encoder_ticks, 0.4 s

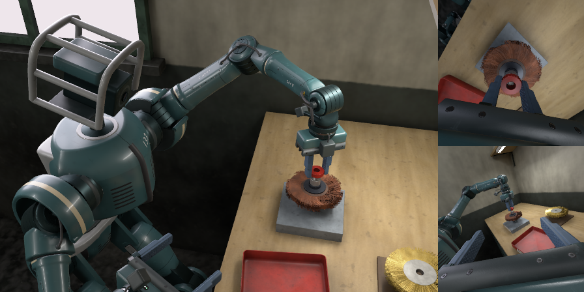R joints 45 40 13 102 -63 89 -23, 431 -253 1128, 25 97 -7, 97 -25 -6, 110. L joints 132 29 -126 74 -53 89 165, 527 219 1010, 0 0 -100, 74 67 0, 35. Torso joints 258. Base. Camera 737 -723 1800, -37 71 -60, 89 45 -2
2565,2499,2199,3214,1328,3062,1787,110,3546,2383,613,2888,1446,3066,3920,35,258,0,0,2048

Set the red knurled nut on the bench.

2564,2499,2199,3214,1328,3062,1787,110,3550,2380,616,2881,1449,3074,3917,0,258,0,0,2048
